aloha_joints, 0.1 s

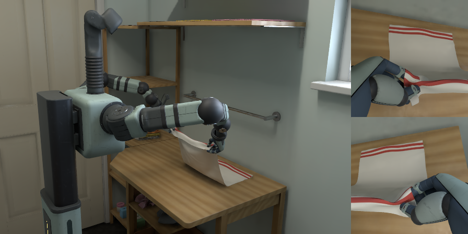R joints 113 52 58 103 34 -15 15, 521 -134 219, -18 84 -51, 75 -21 -62, 0, tips 13 40 101, 18 47 104, 4 48 104, -11 44 102. L joints 111 55 63 103 38 -16 13, 521 146 225, -18 -85 -50, -75 -21 62, 0, tips 14 -40 102, 18 -49 106, 3 -38 103, -10 -38 102. Torso joints 737. Base. Camera -427 -1242 726, 55 80 -25, 82 -57 1
[1.938, 0.956, 1.093, 1.798, 0.664, -0.280, 0.224, 0.00, 0.014, -0.040, 0.102, 0.018, -0.049, 0.106, 0.003, -0.038, 0.103, -0.010, -0.038, 0.102, 1.970, 0.909, 1.016, 1.805, 0.598, -0.265, 0.264, 0.00, 0.013, 0.040, 0.101, 0.018, 0.047, 0.104, 0.004, 0.048, 0.104, -0.011, 0.044, 0.102, 0.737, 0.000, 0.000, 0.000]

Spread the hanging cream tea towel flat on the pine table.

[1.928, 0.916, 1.093, 1.738, 0.653, -0.301, 0.220, 0.00, 0.015, -0.055, 0.094, 0.017, -0.036, 0.100, 0.004, -0.034, 0.102, -0.010, -0.038, 0.102, 1.958, 0.879, 1.013, 1.742, 0.588, -0.295, 0.251, 0.00, 0.015, 0.053, 0.095, 0.017, 0.038, 0.100, 0.004, 0.045, 0.103, -0.011, 0.045, 0.102, 0.737, -0.011, 0.001, 0.000]
